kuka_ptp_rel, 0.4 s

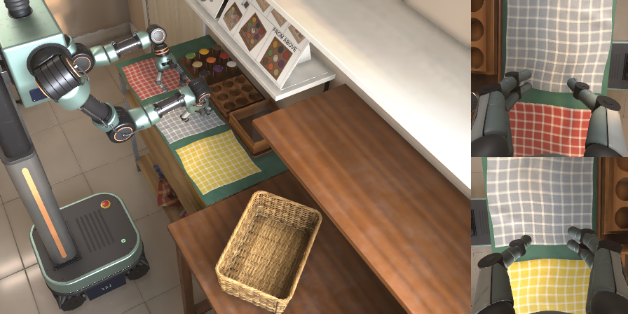R joints 21 -6 77 16 -92 3, 551 -104 80, 8 37 -92, 100 0 9, 57, tips 0 -38 146, 12 37 146, -12 37 146. L joints 21 -7 77 15 -92 3, 551 98 81, 8 -38 -92, -100 0 -9, 57, tips 0 37 146, 12 -36 147, -12 -36 147. Torso joints 800. Base. Camera -53 -1397 1484, 34 56 -76, 87 -50 3

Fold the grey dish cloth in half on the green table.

R: PTP_REL {A1 -0.24, A2 0.26, A3 -3.34, A4 0.35, A5 3.17, A6 -0.96}
R: GRIP(56.7)
L: PTP_REL {A1 0.43, A2 0.45, A3 -4.22, A4 0.26, A5 3.14, A6 -0.89}
L: GRIP(57.2)
